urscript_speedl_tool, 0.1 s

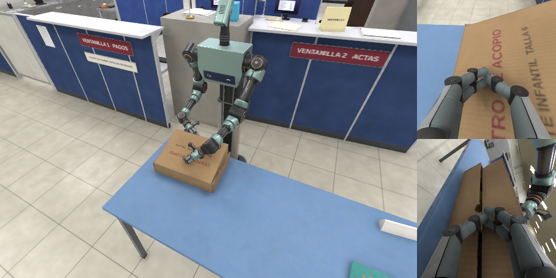R -91 1016 1126, 55 21 -81, -16 -92 -35, 0, tips 0 -7 144, 12 4 146, -12 1 145. L -157 992 917, -67 70 25, 42 7 91, 0, tips 0 4 145, 12 -5 146, -12 -6 146. Base. Camera 1122, -1 67 74, 100 2 0

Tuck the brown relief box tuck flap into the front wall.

speedl(in_tool([0.003, -0.009, 0.007, 0.00, 0.00, 0.00]), a=5) # right
rq_move(254) # right
set_thumb([0.000, 0.000, 0.000]) # right
set_index([0.000, 0.000, 0.000]) # right
set_middle([0.000, 0.000, 0.000]) # right
speedl(in_tool([-0.004, 0.000, 0.007, 0.00, 0.00, 0.00]), a=5) # left
rq_move(255) # left
set_thumb([0.000, 0.000, 0.000]) # left
set_index([0.000, 0.000, 0.000]) # left
set_middle([0.000, 0.000, 0.000]) # left
set_base([0.000, 0.000, 0.00])
